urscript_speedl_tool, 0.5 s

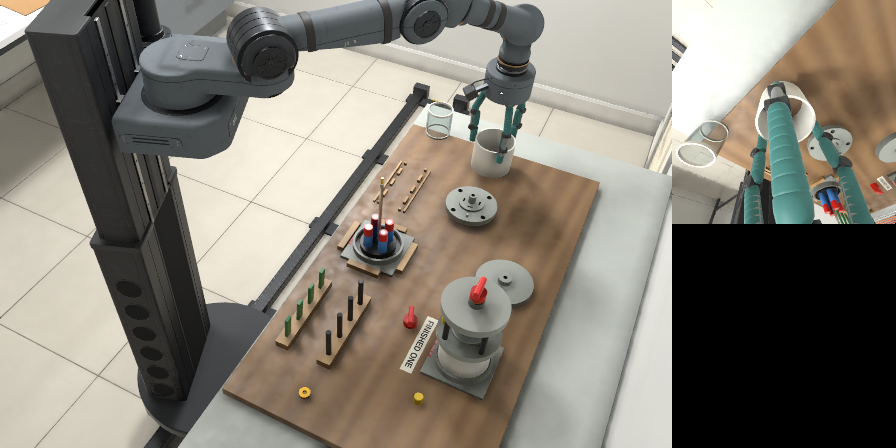R 359 986 1207, 0 100 0, 88 0 -47, 88. Base. Camera 1070, 0 72 70, 100 0 0

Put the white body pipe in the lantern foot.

speedl(in_tool([-0.106, -0.035, -0.119, 0.00, 0.00, 0.00]), a=5)
rq_move(96)
set_base([0.000, 0.000, 0.000])
